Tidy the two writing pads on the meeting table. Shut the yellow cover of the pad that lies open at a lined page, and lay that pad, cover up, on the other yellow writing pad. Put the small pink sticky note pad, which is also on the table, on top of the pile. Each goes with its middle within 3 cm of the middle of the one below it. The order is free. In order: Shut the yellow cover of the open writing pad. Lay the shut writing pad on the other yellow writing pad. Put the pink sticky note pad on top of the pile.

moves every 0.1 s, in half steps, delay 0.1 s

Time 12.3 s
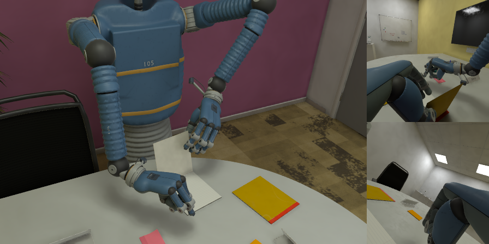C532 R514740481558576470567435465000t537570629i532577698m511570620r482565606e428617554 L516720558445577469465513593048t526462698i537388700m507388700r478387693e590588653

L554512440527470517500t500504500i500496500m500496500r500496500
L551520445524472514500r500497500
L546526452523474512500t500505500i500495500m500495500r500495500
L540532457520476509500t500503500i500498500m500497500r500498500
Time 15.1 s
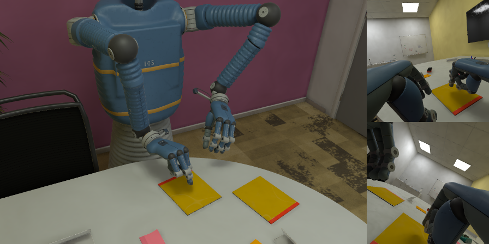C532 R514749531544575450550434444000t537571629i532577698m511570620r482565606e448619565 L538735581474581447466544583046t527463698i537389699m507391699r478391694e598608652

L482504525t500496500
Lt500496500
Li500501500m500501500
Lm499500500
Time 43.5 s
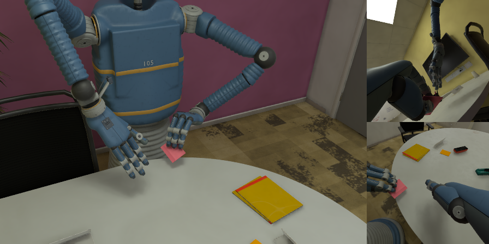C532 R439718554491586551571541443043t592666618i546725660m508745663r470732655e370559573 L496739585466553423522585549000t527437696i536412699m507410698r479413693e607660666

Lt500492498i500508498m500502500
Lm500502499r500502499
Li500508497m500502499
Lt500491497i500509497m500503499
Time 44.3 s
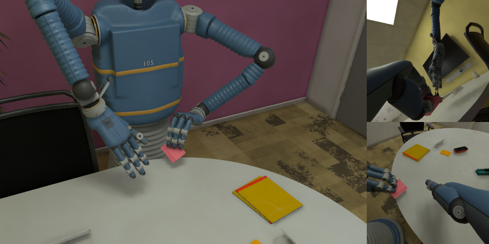C532 R440718555491586551571541443043t592666618i546725660m508745663r470732655e371558573 L496739585466553422522585548000t527437696i537413699m507412698r479414693e607660666

hold
L529496484500498500500t500489497i499509497m501503499
L559496467500496500500t500488496i499510496
L592496448500492500500t500487496
L608496440500492500500i500511496m500504498
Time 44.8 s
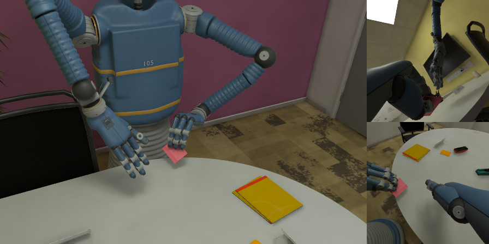C532 R440718555491586551571541443043t592666618i546725660m508745663r470732655e370558573 L501739582467553422521585549000t527437697i536413699m507412698r479414693e608657667

L616496433500490500500e522464523
L620496432500490500500
L622494431500488500500
L622494431500488500500
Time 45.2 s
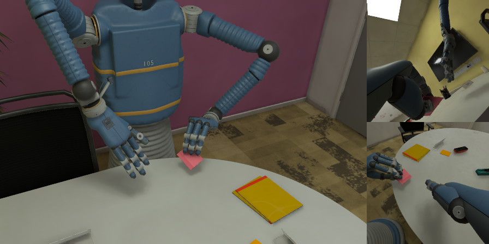C532 R440718555491586551571541443043t592666618i546725660m508745663r470732655e370558573 L519739571470553421519585550000t527437697i537413699m507412698r479414693e612651671

L622494431500488500500
L622496431499488498500
L622496431499486498500e505488506
L622494431499486498500e503494503
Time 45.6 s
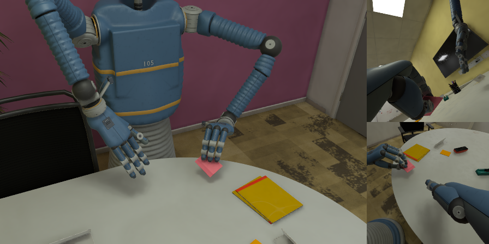C532 R440718555491586551571541443043t592666618i546725660m508745663r470732655e370558573 L540739559474553419516585550000t527437697i537413699m507412698r479414693e613646672

L620494432500486497500e499496496
L620496432500486497500e496500493
L619494431500486497500
L621494430500486500500
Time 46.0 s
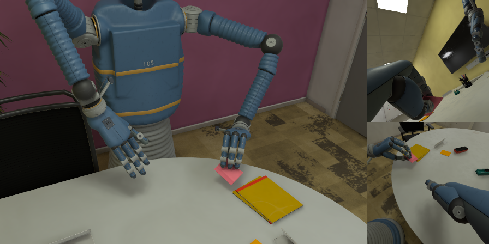C532 R440718555491586551571541443043t592666618i546725660m508745663r470732655e370558573 L560739547479553418513585551000t527437697i537413699m507412698r479414693e613645672

L621494430500486500500
L621494430499486498500
L619496431499486498500
L612500434500486497500
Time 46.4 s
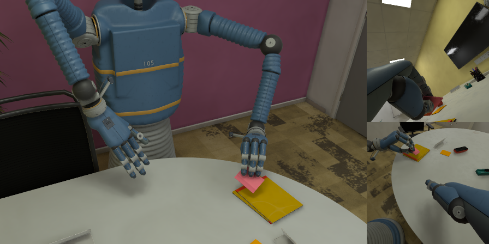C532 R440718555491586551571541443043t592666618i546725660m508745663r470732655e370558573 L580738535483553417510585552000t527437697i537413699m507412698r479414693e611646669

L590516449e477540472
L559536467e473554470
L532552492506492498500
L512554508510494497500
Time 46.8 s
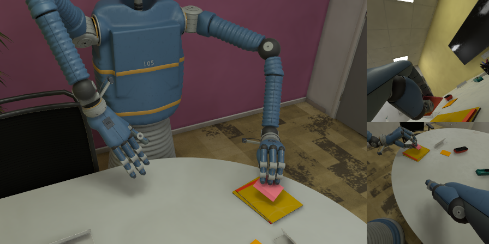C532 R440718555491586551571541443043t592666618i546725660m508745663r470732655e370558573 L595742527486553417508584553000t527437697i537413699m507412698r479414693e608651665

L500538513
Lt500488497m500505498r500501500
L497506505
hold
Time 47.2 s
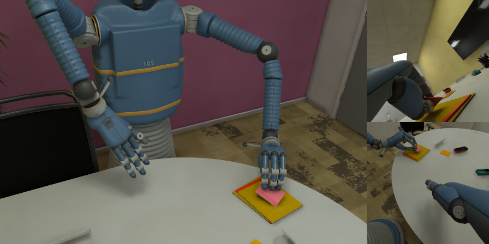C532 R440718555491586551571541443043t592666618i546725660m508745663r470732655e370558573 L596748528489557419508582556000t527438697i537413699m507413698r478414693e608652665

Lt500486496i500511496m501506498
hold
hold
Lt500489496i499509497m500504498
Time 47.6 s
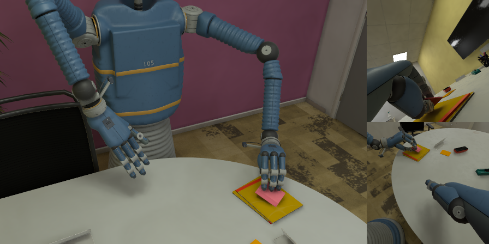C532 R440718555491586551571541443043t592666618i546725660m508745663r470732655e370558573 L596749528489557419508582557000t527438698i538413699m508413699r478414693e608652665

L498496501t500496499i499503499m500501499
L498494501t500501500i500499500m500499500r500499500
Lt500501500i500498500m500498500r500498500
Li501500500m500499500r500499500
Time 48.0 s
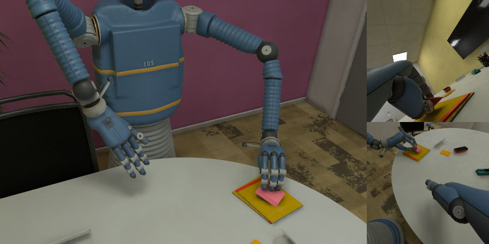C532 R440718555491586551571541443043t592666618i546725660m508745663r470732655e370558573 L596749528489557419508582557003t527440698i537411700m507411699r478413693e608652665

Lt500501500i500499500m500499500r500498500
Lt500503500i500497500m500497500r500496500
Lr500497500
Lr500498500
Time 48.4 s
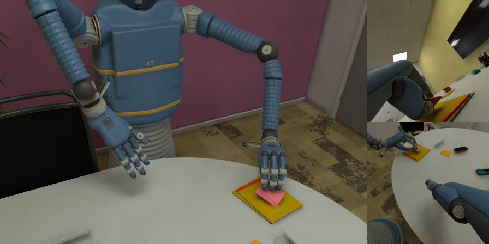C532 R440718555491586551571541443043t592666618i546725660m508745663r470732655e370558573 L596748528489557419508582557008t527443698i537409700m507409699r478410693e608652665

hold
Lt500503500i500496500m500497500r500495500
L498496501502500499500m500496501r500494501
L499494498504500499500t500503500i500496500m500496501r500495501
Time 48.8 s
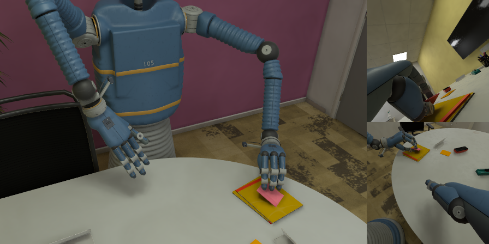C532 R440718555491586551571541443043t592666618i546725660m508745663r470732655e370558573 L596748528489558419508582557015t526446698i537405700m507405699r478404693e608652665

L498490494519500498500t500504500i500495500m500495500r500495501
L498486491533500496500t500504500m500496500
L498484494542500494500t500505500i500495500m500495500r500494500
L497486503548500492500t500504500
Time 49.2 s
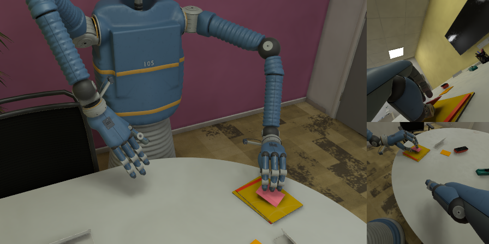C532 R440718555491586551571541443043t592666618i546725660m508745663r470732655e370558573 L596748527490568428509573568024t526450698i537400699m507400699r478399694e609643664

L497488513549500494500t500505500i499495500m500495500r500495500
L499486521549500494500e493406488
L503482532546500493500t500506500i500494500m500494500r500495500
L505470537543500493500t500504500i500497500m500497500
